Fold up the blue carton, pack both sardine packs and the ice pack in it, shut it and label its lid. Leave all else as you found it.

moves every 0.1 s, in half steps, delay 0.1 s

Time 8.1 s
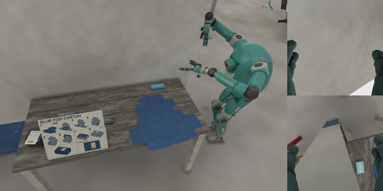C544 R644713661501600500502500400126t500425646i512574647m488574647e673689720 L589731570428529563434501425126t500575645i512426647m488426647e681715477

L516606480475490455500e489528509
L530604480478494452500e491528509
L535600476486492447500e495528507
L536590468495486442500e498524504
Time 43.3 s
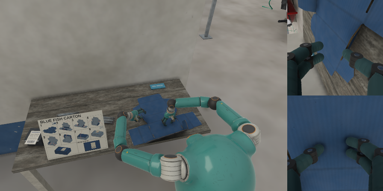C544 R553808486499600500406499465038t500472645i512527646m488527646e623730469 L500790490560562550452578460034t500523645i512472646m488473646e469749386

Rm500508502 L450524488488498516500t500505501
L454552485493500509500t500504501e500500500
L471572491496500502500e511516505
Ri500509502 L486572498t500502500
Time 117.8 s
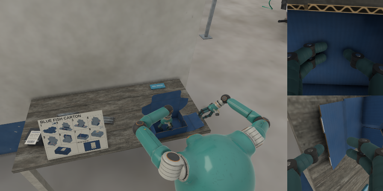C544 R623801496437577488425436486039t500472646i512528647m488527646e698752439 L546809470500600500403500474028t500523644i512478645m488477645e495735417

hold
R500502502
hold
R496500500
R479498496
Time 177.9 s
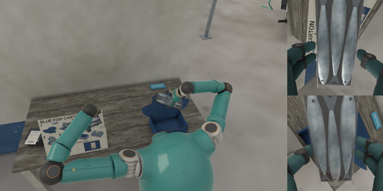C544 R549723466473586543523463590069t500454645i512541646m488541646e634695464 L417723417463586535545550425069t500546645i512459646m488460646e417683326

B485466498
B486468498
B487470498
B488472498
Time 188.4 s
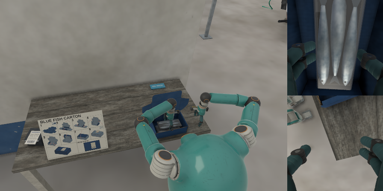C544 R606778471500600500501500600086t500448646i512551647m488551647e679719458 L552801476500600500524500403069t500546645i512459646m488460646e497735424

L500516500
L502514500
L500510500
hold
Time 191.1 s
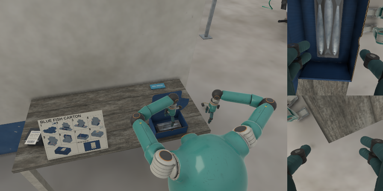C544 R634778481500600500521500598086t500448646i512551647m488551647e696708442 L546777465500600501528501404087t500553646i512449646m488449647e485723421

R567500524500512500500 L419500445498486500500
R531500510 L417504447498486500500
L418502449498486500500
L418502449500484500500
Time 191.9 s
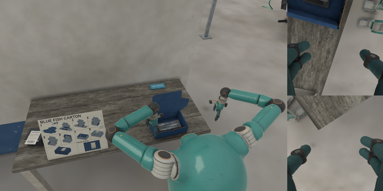C544 R643778484499600500526500597086t500448646i512551647m488551647e699704438 L510778441500600500548500412087t500553646i512449646m488449647e453722392

L417500447500486502500e454472413
L419500447498486500500
L437502459498488500500
L470502481
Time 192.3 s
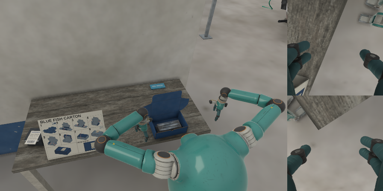C544 R643778484500600500526500597086t500448646i512551647m488551647e699704438 L493778431500600500557500418087t500553646i512449646m488449647e445717373

L494500497
hold
hold
hold
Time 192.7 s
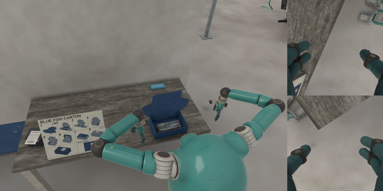C544 R643778484500600500526500597086t500448646i512551647m488551647e699704438 L493778430500600500557500418087t500553646i512449646m488449647e445717373

B499499502
B499497504
B498495506
B497493507
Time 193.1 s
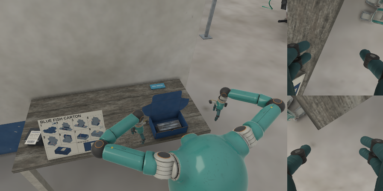C544 R643778485500600500525500597086t500448646i512551647m488551647e700704439 L493778429500600500558500419087t500553646i512449646m488449647e446717371

B496492509
B495491511
B495489514
B495487515
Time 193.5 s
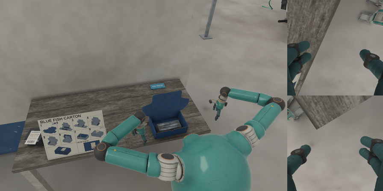C544 R643778486500600500522500598086t500448646i512551647m488551647e702704442 L495778426500600500561500421087t500553646i512449646m488449647e450717366

B494486517
B493485519
B492483521
B491481522
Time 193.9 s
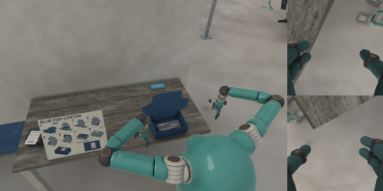C544 R643778489500600500515500599086t500448646i512551647m488551647e704704449 L500778419500600500566500425087t500553646i512449646m488449647e457717358

B491480523
B491479525
B490477528
B489475529
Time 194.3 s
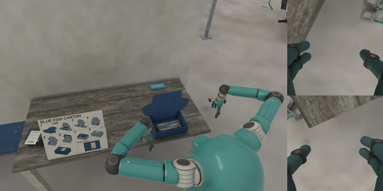C544 R644778493500600500508500600086t500448646i512551647m488551647e707704457 L505778413500600500571500429087t500553646i512449646m488449647e468717348

B488474530
B488473532
B488473533
B487471535
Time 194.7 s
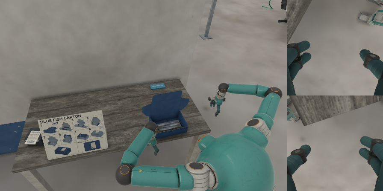C544 R644778497500600500499500600086t500448646i512551647m488551647e710704468 L513778405500600500577500437087t500553646i512449646m488449647e483717336

B487470536
B487468537
B486467538
B485467540
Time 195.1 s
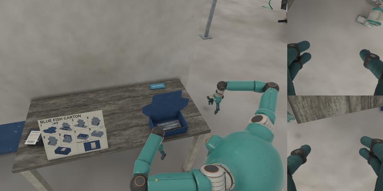C544 R643778503500600500488500599086t500448646i512551647m488551647e712704481 L524778396500600500584500446087t500553646i512449646m488449647e501717325

B485466541
B485464542
B484463543
B484463544
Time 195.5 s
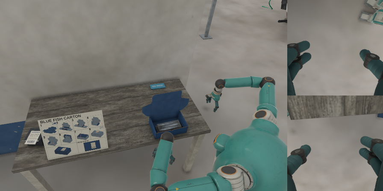C544 R641778510500600500473500596086t500448646i512551647m488551647e713704496 L538778387500600500591500458087t500553646i512449646m488449647e523717314

B484462545
L498500500 B484462546
B483461547
B483460546
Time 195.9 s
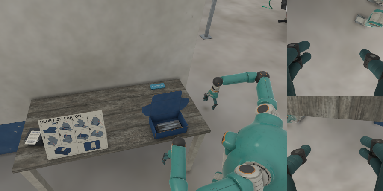C544 R638778515500600500462500592086t500448646i512551647m488551647e711704513 L551778380500600500595500470087t500553646i512449646m488449647e549717306

B483460547
B483460548
B483459548
B483459548
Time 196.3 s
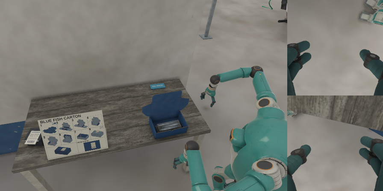C544 R634778521500600500449500586086t500448646i512551647m488551647e707704529 L568778375500600500599500484087t500553646i512449646m488449647e576717301

B483458549
B482458550
B482458549
B482458550
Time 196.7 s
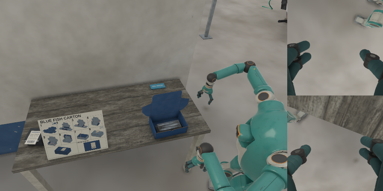C544 R630778527500600500436500577086t500448646i512551647m488551647e700704546 L586778373500600500600500499087t500553646i512449646m488449647e605717300

B483459549
B483458550
B482458549
B482459549
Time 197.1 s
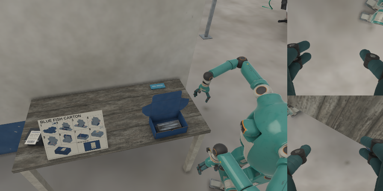C544 R624778532500600500425500567086t500448646i512551647m488551647e690704561 L604778373500600500599500514087t500553646i512449646m488449647e634717304

B483459548
B483459548
B483460547
B483461547
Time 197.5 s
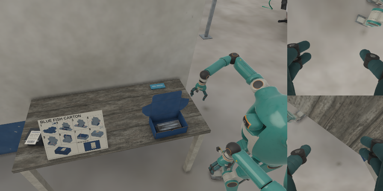C544 R618778536500600500417500555086t500448646i512551647m488551647e679704574 L621778376500600500596500528087t500553646i512449646m488449647e661717312

B483460547
B484461546
B484462545
B484463544
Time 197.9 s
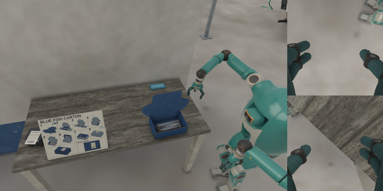C544 R611778539500600500409500541086t500448646i512551647m488551647e667704585 L640778381500600500590500543087t500553646i512449646m488449647e686717323

B484464543
B485464542
B485465541
B486467540
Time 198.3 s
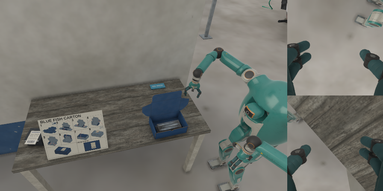C544 R605778540500600500405500531086t500448646i512551647m488551647e654704594 L652778387500600500585500553087t500553646i512449646m488449647e707717336

B486468539
B486468537
B486469537
B487470535
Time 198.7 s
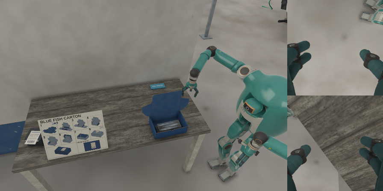C544 R600778541500600500402500519086t500448646i512551647m488551647e642704600 L664778394500600500578500563087t500553646i512449646m488449647e725717350

B488472534
B488473532
B488474531
B489475529
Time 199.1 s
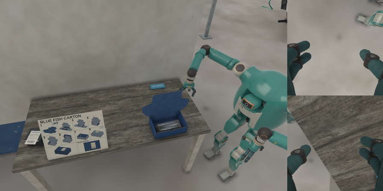C544 R595778541500600500400500510086t500448646i512551647m488551647e631704604 L673778401500600500571500570087t500553646i512449646m488449647e738717364

B490477528
B490478526
B491479525
B492481523
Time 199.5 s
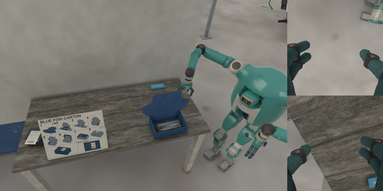C544 R591778541500600500400500501086t500448646i512551647m488551647e622704606 L680778408500600500565500576087t500553646i512449646m488449647e748717376

B492483521
B492484519
B493485517
B494487515
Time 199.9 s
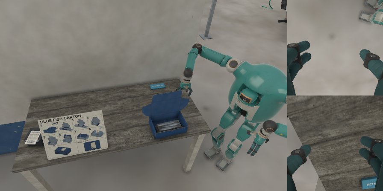C544 R588778541500600500400500495086t500448646i512551647m488551647e615704608 L686778414500600500560500580087t500553646i512449646m488449647e755717385

B495489514
B496490512
B496491510
B497493508
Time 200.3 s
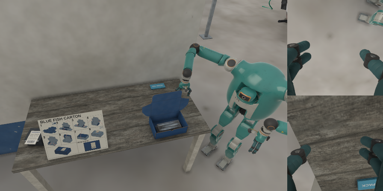C544 R586778540500600500400500491086t500448646i512551647m488551647e611704609 L688778417500600500558500582087t500553646i512449646m488449647e758717391

B498495506
B498497504
hold
hold
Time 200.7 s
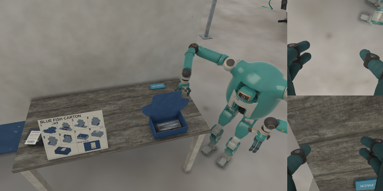C544 R586778540500600500400500490086t500448646i512551647m488551647e609704609 L689778418500600500557500582087t500553646i512449646m488449647e760717393

hold
hold
R477502531500520500500t500497500i500503500m500503500
R455504564500540500500
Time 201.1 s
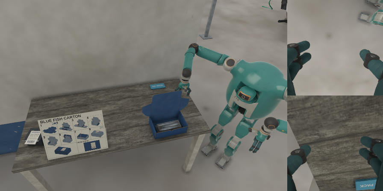C544 R584778542500600500400500496087t500447646i512552647m488552647e610703610 L689778418500600500557500582087t500553646i512449646m488449647e760717393

R447506579500548500500
R449506577500548500500
R446506575500548500500
R446506573500548500500
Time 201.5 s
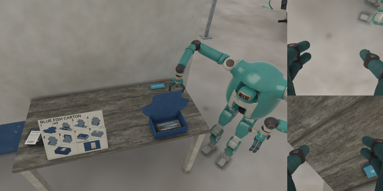C544 R572779559501600499405501532092t500445646i512554647m488554647e615699615 L689778418500600500557500582087t500553646i512449646m488449647e760717393

R448504575500546500500
R448504575500546500500
R448506575502548502500
R448506575502548502500
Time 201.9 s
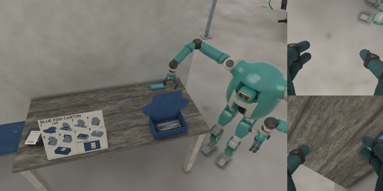C544 R561780575500600500423501564092t500445646i512554647m488554647e617698617 L689778418500600500557500582087t500553646i512449646m488449647e760717393

R446506575500548500500
R448506573500548500500
R448506575502548500500
R448508573502546500500
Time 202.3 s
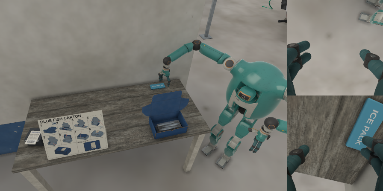C544 R549782592501600500451501587092t500445646i512554647m488554647e615701616 L689778418500600500557500582087t500553646i512449646m488449647e760717393

R450518570500544502500
R455532564500542502500
R471560542502528500500
R488580518502512500500e481548478
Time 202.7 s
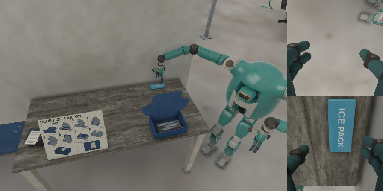C544 R539789604501600499478501598092t500445646i512554647m488554647e611712612 L689778418500600500557500582087t500553646i512449646m488449647e760717393

R496558504e492524487
hold
hold
hold
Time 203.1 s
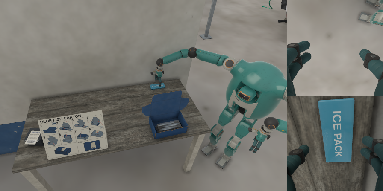C544 R539796605500600500479500598092t500445646i512554647m488554647e609715610 L689778418500600500557500582087t500553646i512449646m488449647e760717393

R496514504
R493528505
R492534503
R493530505
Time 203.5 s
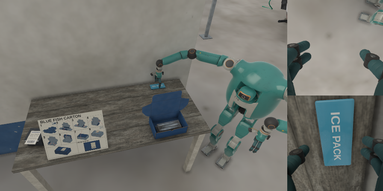C544 R538801606500600500479500598092t500445646i512554647m488554647e608719608 L689778418500600500557500582087t500553646i512449646m488449647e760717393

R494530503
R498530500
R500530500
R500528500
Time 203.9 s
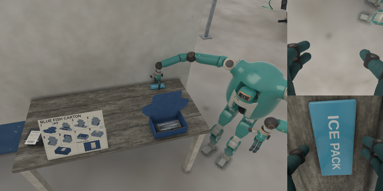C544 R537808606500600500479500598092t500445646i512554647m488554647e607724605 L689778418500600500557500582087t500553646i512449646m488449647e760717393

R500518500
hold
hold
hold
R500506500t500506500i500496500m500496500
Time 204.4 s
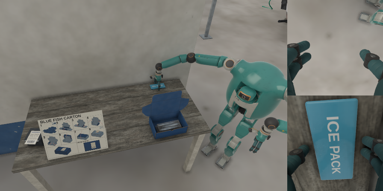C544 R537809606500600501479499598092t500445646i512554647m488554647e607725605 L689778418500600500557500582087t500553646i512449646m488449647e760717393

R500504500t500507500i500495500m500495500
hold
Rt500504500i500494500m500495500
R502504498i500494500m500494500
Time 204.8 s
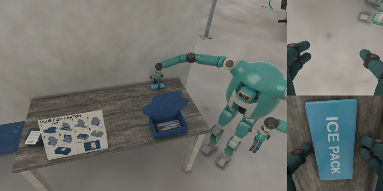C544 R537809607500600500479500598084t500450645i512551646m488551646e607725605 L689778418500600500557500582087t500553646i512449646m488449647e760717393

Ri500494500
Rt500497500i500494500m500494500
Ri500494500m500494500
Ri500494500
Ri500494501m500494501
Ri500494501m500494501
R502502498
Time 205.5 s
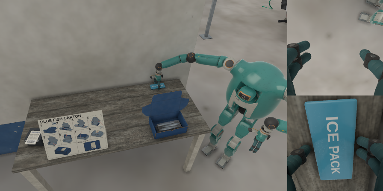C544 R537809607500600501479499598080t500447645i512544646m488545646e607725605 L689778418500600500557500582087t500553646i512449646m488449647e760717393

R502492496i500495500m500495500
R501476494i500495500m500495500
R503444477i500500499m500495500
R511420456i500501500m500495500
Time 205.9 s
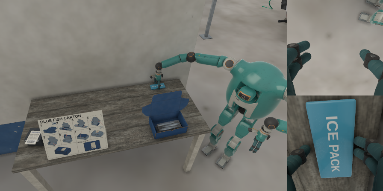C544 R537805605500600500479500598075t500447645i512539647m488540647e608720607 L689778418500600500557500582087t500553646i512449646m488449647e760717393

R521418441500498500500m500495500
R532432434500496500500m500495500
R546452428500492500500m500495500
R559472423500490500500m500495500
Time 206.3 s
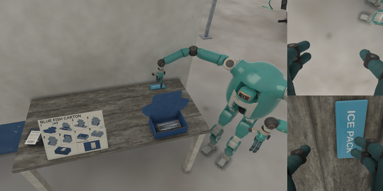C544 R543789592499600500477500597073t500447645i512541647m488534647e612707613 L689778418500600500557500582087t500553646i512449646m488449647e760717393

R565484420500488498500m500495500
R569484417498488498500m500495500
R567484420498488498500m500495500
R565484420500488500500m500494500
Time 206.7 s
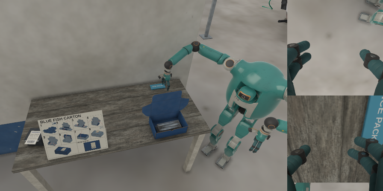C544 R558785575500600500468500595070t500447645i512541647m488529647e615701615 L689778418500600500557500582087t500553646i512449646m488449647e760717393

R567486418500488500500m500494500
R567484418498488498500m500494500
R567484420498488498500m500494500e488500487
R565484420500488498500m500494500e484504480
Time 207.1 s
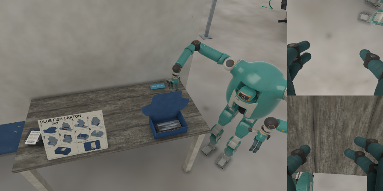C544 R574781555500600500459500591067t500447645i512541647m488521647e614700614 L689778418500600500557500582087t500553646i512449646m488449647e760717393

R567484418500488498500m500494500
R564488424500488500500m500494500
R537490453m500494500
Rm500494500
